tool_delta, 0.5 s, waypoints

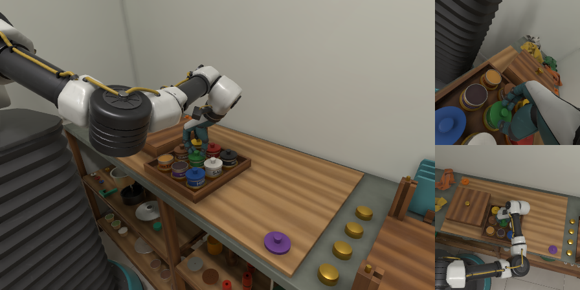R -78 374 698, 0 100 0, -81 0 58, 26, tips 15 25 124, 24 67 126, 7 66 125, -10 42 57, -22 41 52. Base. Camera 456, -2 45 89, 100 3 0

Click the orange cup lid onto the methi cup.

R460542474501500521507t500497499i500503499m500506500r501499508l501499506 B500500500
